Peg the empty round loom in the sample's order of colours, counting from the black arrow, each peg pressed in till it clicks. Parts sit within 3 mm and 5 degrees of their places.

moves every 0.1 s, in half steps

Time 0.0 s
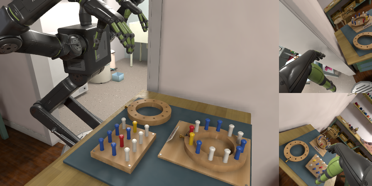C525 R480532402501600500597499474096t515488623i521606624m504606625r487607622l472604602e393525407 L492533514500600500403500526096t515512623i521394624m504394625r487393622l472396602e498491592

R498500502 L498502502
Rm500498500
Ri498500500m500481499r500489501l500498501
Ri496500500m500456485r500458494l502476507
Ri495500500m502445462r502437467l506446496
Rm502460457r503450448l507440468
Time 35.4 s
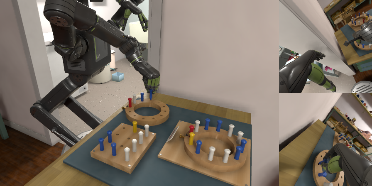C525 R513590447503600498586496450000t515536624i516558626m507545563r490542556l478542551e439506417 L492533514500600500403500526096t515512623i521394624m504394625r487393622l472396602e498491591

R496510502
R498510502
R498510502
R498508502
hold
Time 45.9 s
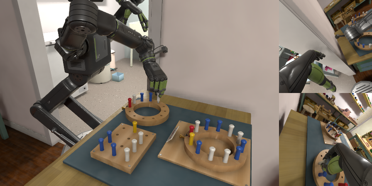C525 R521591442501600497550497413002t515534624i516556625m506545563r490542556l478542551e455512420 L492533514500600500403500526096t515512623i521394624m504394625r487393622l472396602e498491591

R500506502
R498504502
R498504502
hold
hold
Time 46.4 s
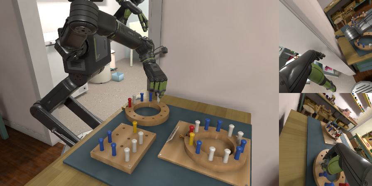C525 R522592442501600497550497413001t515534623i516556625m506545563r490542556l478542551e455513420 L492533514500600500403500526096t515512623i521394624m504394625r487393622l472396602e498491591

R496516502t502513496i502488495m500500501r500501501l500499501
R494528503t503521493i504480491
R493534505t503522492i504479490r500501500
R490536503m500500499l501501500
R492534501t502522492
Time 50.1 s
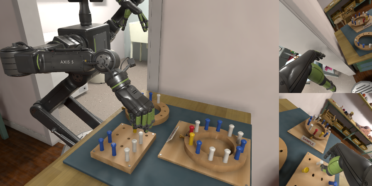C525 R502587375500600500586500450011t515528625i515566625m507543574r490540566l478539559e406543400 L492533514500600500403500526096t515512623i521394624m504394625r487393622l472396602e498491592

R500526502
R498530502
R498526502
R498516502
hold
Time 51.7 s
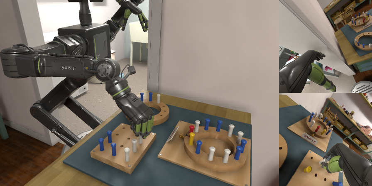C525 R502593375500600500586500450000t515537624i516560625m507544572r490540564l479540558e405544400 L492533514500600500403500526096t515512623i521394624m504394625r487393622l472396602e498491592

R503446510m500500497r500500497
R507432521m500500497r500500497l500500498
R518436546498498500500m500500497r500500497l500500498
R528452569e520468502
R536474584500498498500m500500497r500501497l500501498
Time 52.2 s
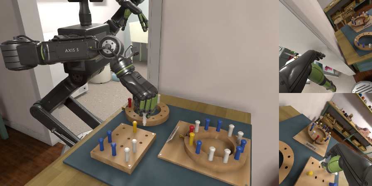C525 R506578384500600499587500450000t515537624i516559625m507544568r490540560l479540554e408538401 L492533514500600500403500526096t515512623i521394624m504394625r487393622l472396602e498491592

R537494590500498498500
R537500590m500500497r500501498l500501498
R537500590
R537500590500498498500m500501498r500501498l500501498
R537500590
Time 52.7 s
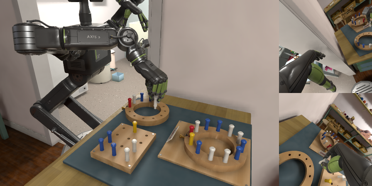C525 R516577408501600499587499452000t515537624i516559625m507544564r490541557l478542552e419526403 L492533514500600500403500526096t515512623i521394624m504394625r487393622l472396602e498491592

R537498588498498498500e556460517
R537502588m500500499r499502499
R534514584500500498500
R531528577
R521548554500498498500
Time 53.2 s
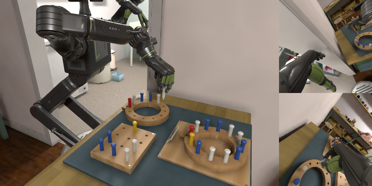C525 R526580430502600498588497452000t515537624i516559625m507545563r490543556l478542551e435516409 L492533514500600500403500526096t515512623i521394624m504394625r487393622l472396602e498491591

R510560529
R501548512
R500522504
R498506502
hold
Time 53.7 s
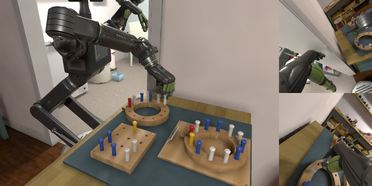C525 R527590434503600498588497453000t515537624i516559625m507545563r489543556l478542551e441517410 L492533514500600500403500526096t515512623i521394624m504394625r487393622l472396602e498491591

hold
hold
R497502504
R495502507
R495504505
R496504502
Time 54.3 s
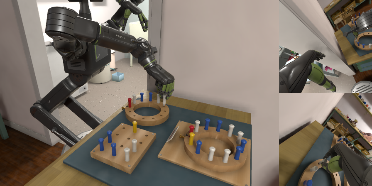C525 R526590435503600498588497453000t515537624i516559625m507545563r489543556l478542551e440517410 L492533514500600500403500526096t515512623i521394624m504394625r487393622l472396602e498491591

R498508502
R498510502
R498508502
R498506502
hold
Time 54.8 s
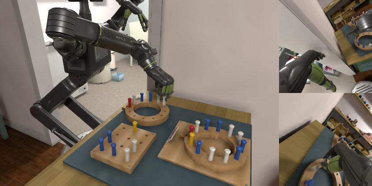C525 R526592435503600498588497453000t515537624i516559625m507545563r489543556l478542551e441518410 L492533514500600500403500526096t515512623i521394624m504394625r487393622l472396602e498491591

hold
R500504502
hold
R498506502t501511497i502489497r500500501
R496516502t502518493i503482493m499500501r500499501l501499501
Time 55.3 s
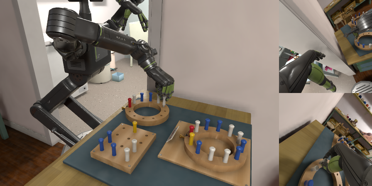C525 R526592435503600498588497453000t515537624i516559625m507545563r490543556l478542551e441518410 L492533514500600500403500526096t515512623i521394624m504394625r487393622l472396602e498491591

R494528501t503523490i504477490
R492534499
R490538499r500501499
Rt503520492m500500499l500501499
Rt505520491
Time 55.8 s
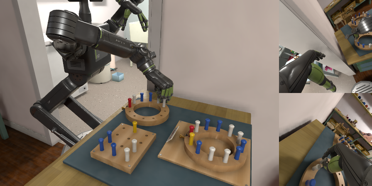C525 R526595435504600498588495453000t513540623i521558625m506545563r490543556l478541551e441520409 L492533514500600500403500526096t515512623i521394624m504394625r487393622l472396602e498491591

R496514500
R500504502e502504500
R500504502
hold
hold
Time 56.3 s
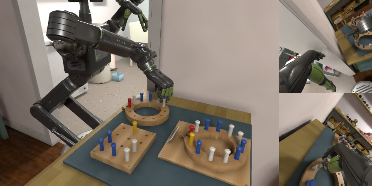C525 R526595434503600498588496453000t512539623i521558625m506545563r490543556l478542551e441520409 L492533514500600500403500526096t515512623i521394624m504394625r487393622l472396602e498491591

hold
R498504504t504517494i498483493
R498502504t501506498i499495498
R498500504t500499500i501501500
R498494502t501497500i502503500
R498472502t501495500i501504500
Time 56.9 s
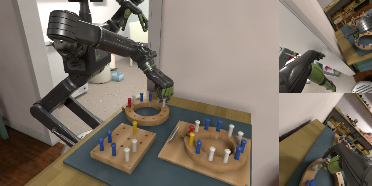C525 R526594435502600498588497453000t511537623i521560625m506545563r490543556l478542551e441519409 L492533514500600500403500526096t515512623i521394624m504394625r487393622l472396602e498491591

R496448498t502491500i498506500m500499505r500498504l500498503
R482446482t503492501i497505501m500499506r500499503l500499503
R463460460t503495501i497502501m500500506r500498507l501498505
R446482440500502502500i497500500m500500506r500500504l501499502
R437496431i497499499m500500505r500500504l500500502
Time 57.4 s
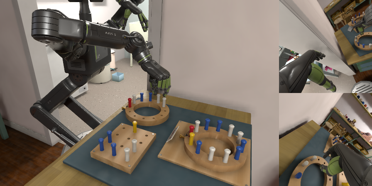C525 R519583426502600498588497452012t515528624i517566626m506544570r490541562l478540555e428520406 L492533514500600500403500526096t515512623i521394624m504394625r487393622l472396602e498491591

R435502429i499499500m500500502r500500502l501499503
R437500429500500502500i499500500m500500502r500500502
R437500429502502502500r500500502l501499503
R437502429r500499501
R437502431r500499501
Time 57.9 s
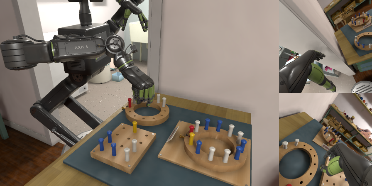C525 R503583406502600500587498451012t515528624i516566626m506544574r490541565l479539559e405541400 L492533514500600500403500526096t515512623i521394624m504394625r487393622l472396602e498491592

R435502431500500502500
R435502429e461598515
R437502427498502502500e468578518
R437504427498502504500
R437508431
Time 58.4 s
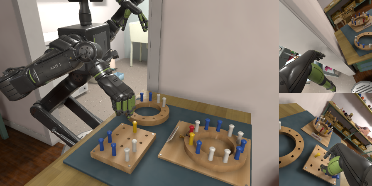C525 R486584386501600500587499451012t515528624i516566626m506544574r490540566l479539559e395567404 L492533514500600500403500526096t515512623i521394624m504394625r487393622l472396602e498491592

R447514442500502502500
R460516456
R479512476
R493506493
hold
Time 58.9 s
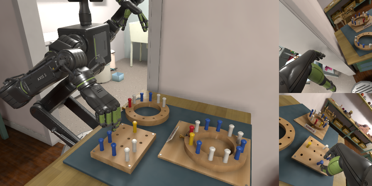C525 R477587376500600500586500450012t515528624i516566626m506544574r490540566l479539559e392574407 L492533514500600500403500526096t515512623i521394624m504394625r487393622l472396602e498491592

hold
R496498497
R491498493
R493506495
R498514498
R498524502
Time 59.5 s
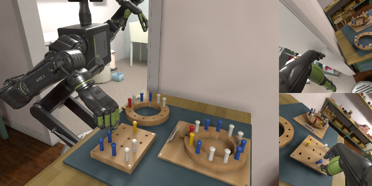C525 R476588375500600500587500450012t515528624i516566626m506544574r490540566l479539559e392575408 L492533514500600500403500526096t515512623i521394624m504394625r487393622l472396602e498491592

R498528502
R498526502
R500518502
R500510504
hold
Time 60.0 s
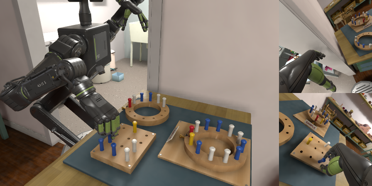C525 R476593375500600500586500450012t515528624i516566626m506544574r490540566l479539559e390578409 L492533514500600500403500526096t515512623i521394624m504394625r487393622l472396602e498491592

R498500502
hold
R500500502
R503500508
R505500511
R505500509
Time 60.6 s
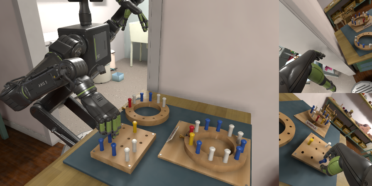C525 R477594376500600500586500450012t515528624i516566626m506544574r490540566l479539559e391578409 L492533514500600500403500526096t515512623i521394624m504394625r487393622l472396602e498491592

hold
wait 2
R500502502t500505500i500495500
R500504502
Rt500505500i500494500
Rt500504500i500494500
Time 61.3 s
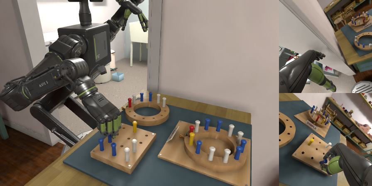C525 R477594376500600500586500450005t515533624i516561626m506544574r490540566l479539559e391578409 L492533514500600500403500526096t515512623i521394624m504394625r487393622l472396602e498491592

Rt500504500i501494500
Rt500504500i501494500
Rt500503499i501496498
R500498502t500507497i501492496m500500498r500500498l500501498
R500486502t501509497i501491496m500500497r500500497l501500497
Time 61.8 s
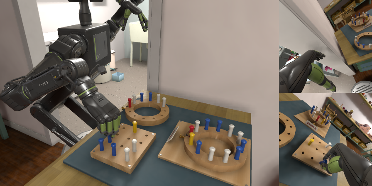C525 R477594376500600500586500450001t515534624i516557625m506544574r490540565l479539559e391578409 L492533514500600500403500526096t515512623i521394624m504394625r487393622l472396602e498491592

R500470504m500500497r500500497l501500497
R505448507m500500497r500500497l501500497
R512432517m500500497r500500497
R532436534m500500497r500500497l500500498
R553452554m500500497r500500497l500500498
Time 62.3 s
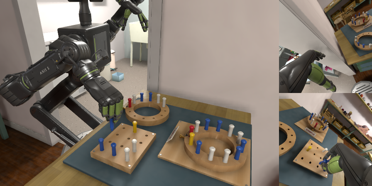C525 R481581380500600500587500450000t515535624i516557625m506544569r490540560l479539555e395569405 L492533514500600500403500526096t515512623i521394624m504394625r487393622l472396602e498491592

R569474568498500498500
R576492575m500500497r500501497l500501498
R578500575
R576500575500500498500m500500497e548386494
R576500577e565394502
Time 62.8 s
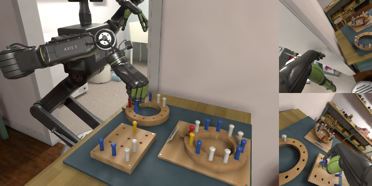C525 R501577399500600499586499450001t515535624i516557625m506544565r490541557l479540552e404542401 L492533514500600500403500526096t515512623i521394624m504394625r487393622l472396602e498491592

R578500579500500496500m500501498r499501499l500501499
R580500577
R578502575
R571514570500500498500r500502499l500501500
R560528561
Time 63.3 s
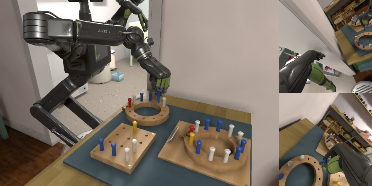C525 R521579419501600498587498450001t515535624i516557625m506545563r490542556l478541551e427519406 L492533514500600500403500526096t515512623i521394624m504394625r487393622l472396602e498491591

R539548542500500496500
R519562522
R505548509
R500522504e507514495
hold
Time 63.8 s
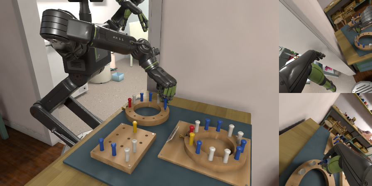C525 R527590425502600499587497450001t515535624i516557625m506545563r490543556l478542551e437519408 L492533514500600500403500526096t515512623i521394624m504394625r487393622l472396602e498491591

hold
hold
hold
R500504502500500502500
R502506504
R502508504
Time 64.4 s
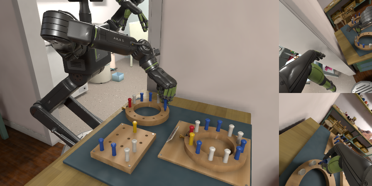C525 R527590425502600499587498450001t515535624i516557625m506545563r490543556l478542551e438519408 L492533514500600500403500526096t515512623i521394624m504394625r487393622l472396602e498491591

R498510504
R498510502
R498508502
hold
hold
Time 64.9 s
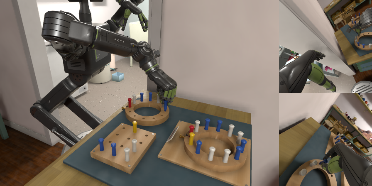C525 R528592425502600499587498450001t515535624i516557625m506545563r490543556l478542551e438520408 L492533514500600500403500526096t515512623i521394624m504394625r487393622l472396602e498491591

hold
R496516500t502515495i502486495m500499501r500500501
R494528499t503522491i504478491
R492536499500500502500t503523490i504477490
R492538499t503522491m500501499
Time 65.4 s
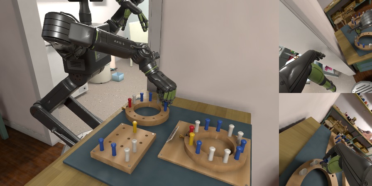C525 R528594425503600499587497450000t516537623i517557625m506544564r490543556l478542551e439521408 L492533514500600500403500526096t515512623i521394624m504394625r487393622l472396602e498491591

R490536499t502521492i504476489r500500499
R490532499
R496516500
R498506500
R498506500
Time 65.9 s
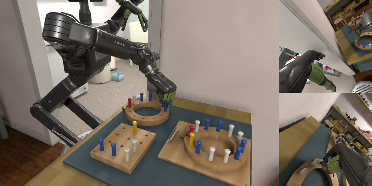C525 R527595425502600499587498450000t514537624i516556625m506545563r490543556l478542551e439521408 L492533514500600500403500526096t515512623i521394624m504394625r487393622l472396602e498491591

R498506500
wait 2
R498504502t501512496i502488496
R498502504t500501500i500500501
R498500504t500498500i500502500
R498496504t500496500i499504499
